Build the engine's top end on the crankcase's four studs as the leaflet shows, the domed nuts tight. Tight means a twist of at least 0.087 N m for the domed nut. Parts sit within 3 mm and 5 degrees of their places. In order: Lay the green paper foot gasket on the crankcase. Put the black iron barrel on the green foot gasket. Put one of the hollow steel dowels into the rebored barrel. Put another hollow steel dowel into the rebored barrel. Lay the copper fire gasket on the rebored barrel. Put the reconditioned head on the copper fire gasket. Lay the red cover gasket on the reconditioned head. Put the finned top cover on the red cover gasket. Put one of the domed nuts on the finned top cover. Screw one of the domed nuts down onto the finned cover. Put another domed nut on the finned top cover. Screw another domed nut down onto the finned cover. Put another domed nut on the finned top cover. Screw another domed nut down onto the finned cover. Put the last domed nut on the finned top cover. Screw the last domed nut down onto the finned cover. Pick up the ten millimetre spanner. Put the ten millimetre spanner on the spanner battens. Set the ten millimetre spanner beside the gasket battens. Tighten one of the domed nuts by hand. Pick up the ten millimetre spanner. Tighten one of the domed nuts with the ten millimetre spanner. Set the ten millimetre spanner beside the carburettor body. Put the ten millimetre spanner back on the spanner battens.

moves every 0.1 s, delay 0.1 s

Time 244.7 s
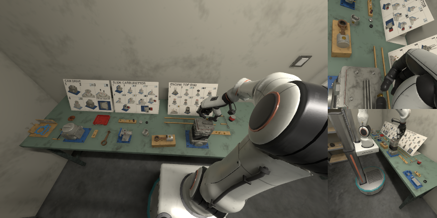C550 R572649357516598491418518554003t524549654i526585656m509562605r486557593l470556584e547531270 E503549

R500500500
hold
Rt500504500i500496500
R500501499t500505500i500495500
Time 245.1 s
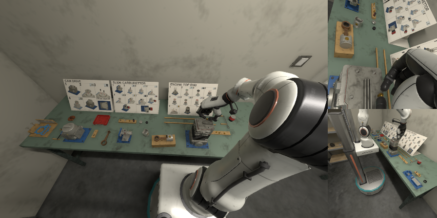C550 R572649358515598490417518553003t524549654i526585656m509562605r486557593l470556584e548531272 E503549

hold
R500501499500501500500t500498500i500495500
Ri500495500
R499500500i500495500
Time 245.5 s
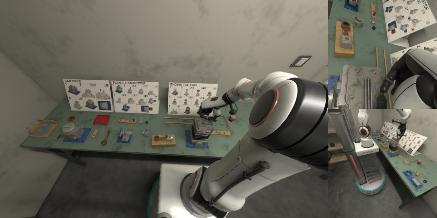C550 R572650357515598490417518553000t524551654i526580657m509561605r486557593l470556584e548531272 E503549

R500499500500506499500t500501500i500499499
R501500500498520497500t501506498i501496497m500500497r500501497l501500498
R502500499498532497500t502510496i502492495m500500495r500500496l501501496
R502499499499537498500t502510496i502491495r500500496
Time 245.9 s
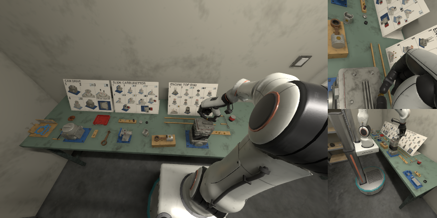C550 R572650358514598485430521568000t524551654i526578656m509562604r486557592l470556583e547531270 E503549

R502499498500538499500t502510496i502490495m500500495r500500496l501501496
R502500497501536499500m500500496r500501496l501501497
R502500497501533499500t501509496m500500496r500501496l501501497
R501500497500531499500m500500496r500501496l500501497
